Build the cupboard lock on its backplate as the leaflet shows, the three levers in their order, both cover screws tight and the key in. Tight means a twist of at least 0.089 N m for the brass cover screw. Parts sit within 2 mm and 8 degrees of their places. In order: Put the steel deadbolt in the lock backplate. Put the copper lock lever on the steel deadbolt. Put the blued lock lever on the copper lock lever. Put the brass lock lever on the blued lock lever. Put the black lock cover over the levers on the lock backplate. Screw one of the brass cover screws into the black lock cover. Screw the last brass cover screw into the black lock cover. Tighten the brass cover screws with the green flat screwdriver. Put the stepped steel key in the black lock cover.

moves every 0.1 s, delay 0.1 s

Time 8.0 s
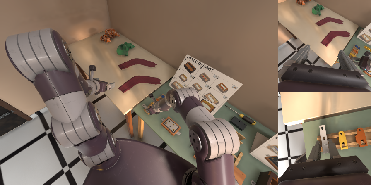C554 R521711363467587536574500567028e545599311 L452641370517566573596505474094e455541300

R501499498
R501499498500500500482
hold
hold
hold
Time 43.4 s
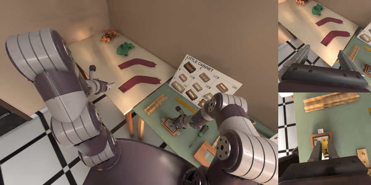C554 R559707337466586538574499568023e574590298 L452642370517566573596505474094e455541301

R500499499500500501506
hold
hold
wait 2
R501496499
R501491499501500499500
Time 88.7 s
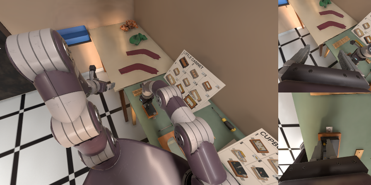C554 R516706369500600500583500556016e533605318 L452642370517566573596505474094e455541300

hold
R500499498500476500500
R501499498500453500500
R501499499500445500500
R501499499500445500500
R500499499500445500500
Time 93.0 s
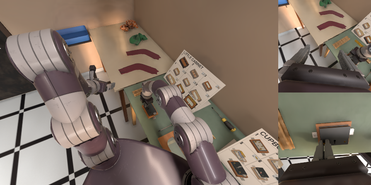C554 R516706369500600500532500405008e533605318 L452642370517566573596505474094e456541300

R501499499500555500500
R501499499500556500500
R501499499500556500500
R501499499500556500500
R501499499500556500500
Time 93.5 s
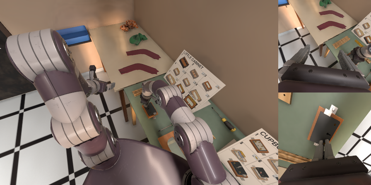C554 R516706369500600500435500424008e533605318 L452642370517566573596505474094e456541300

R501499499500556500500
R501499499500555499500
R501499499500555499500
R501499499501556500500
R501499499501556500500
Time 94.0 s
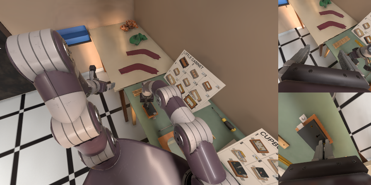C554 R516706369500600500402500518008e533605318 L452642370517566573596505474094e456541300

R501499499501555500500
R501499499500556500500
R501499499500556500500
R501499499501555500500
R501499499501555500500
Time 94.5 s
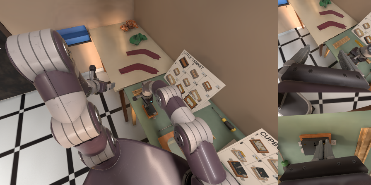C554 R516706369500600500466500594008e533605318 L452642370517566573596505474094e456541300

R501499499500555500500
R501499499500555500500
R501499499501555500500
R501499499501556499500
R501499499500552499508
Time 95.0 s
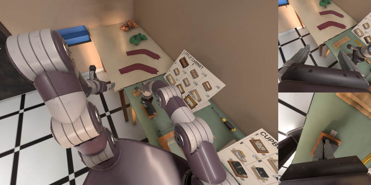C554 R516706369500600500563500578008e533605318 L452642370517566573596505474094e456541300

R501499499500533500500
hold
hold
hold
hold
R501499498500477500500
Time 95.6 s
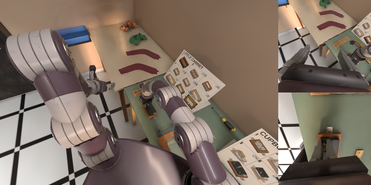C554 R516706369500600500583500556016e533605318 L452642370517566573596505474094e456541300

R501499498500454500500
R501498499500445500500
R500498499500445500500
R500499499500444500500
R500499499500444500500
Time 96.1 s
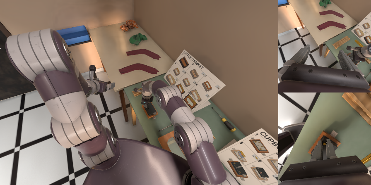C554 R516706369501600500512500599016e533605318 L452642370517566573596505474094e456541300

R501499499500445500500
R501499499499444500500
R501499499499444500500
R501499499500445501500
R501499499500445501500
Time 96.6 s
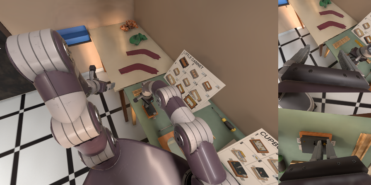C554 R516706369500600500421500561016e533605318 L452642370517566573596505474094e456541300

R500499499500444500500
R500499499500445500500
R500499498500444500500
R501499498500444500500
R501499499500444500500
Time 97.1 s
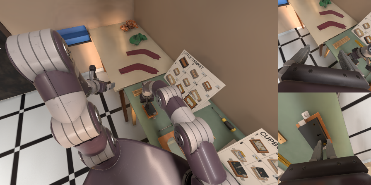C554 R516706369500600500407500462016e533605318 L452642370517566573596505474094e456541300

R501499499500445500500
R501499499500445499500
R500499499500445499500
R500499499500445500500
R501498499500445500500
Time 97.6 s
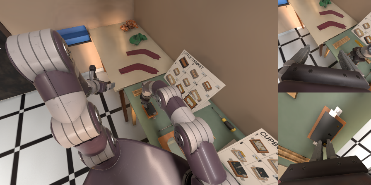C554 R516706369500600500485500401016e533605318 L452642370517566573596505474094e456541300

R501498499500445500500
R500499499500444500500
R500499499500444500500
R501499499500444500500
R501499499500449500500
